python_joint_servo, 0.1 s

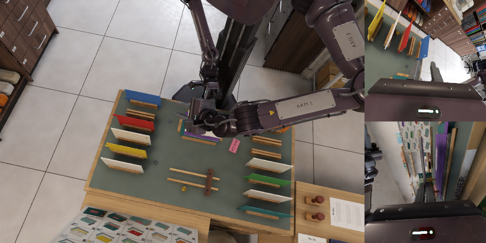R joints -15 5 -58 73 18 31 -91, 310 168 59, 74 67 0, 0 0 -100, 3. L joints 76 62 -100 104 -32 29 95, 457 98 222, 1 -81 -58, -67 -43 60, 26. Torso joints 904. Base. Camera 770 323 988, -34 -22 -91, -65 76 6
right.servo_j([-0.264, 0.085, -1.017, 1.277, 0.318, 0.537, -1.597])
right.gripper.move(0.003)
left.servo_j([1.333, 1.077, -1.750, 1.818, -0.556, 0.501, 1.665])
left.gripper.move(0.026)
torso.move(0.904)
base.move(0.000, 0.000, 0.000)

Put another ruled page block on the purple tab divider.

right.servo_j([-0.263, 0.084, -1.016, 1.271, 0.318, 0.541, -1.596])
right.gripper.move(0.000)
left.servo_j([1.352, 0.942, -1.768, 1.827, -0.554, 0.347, 1.699])
torso.move(0.905)
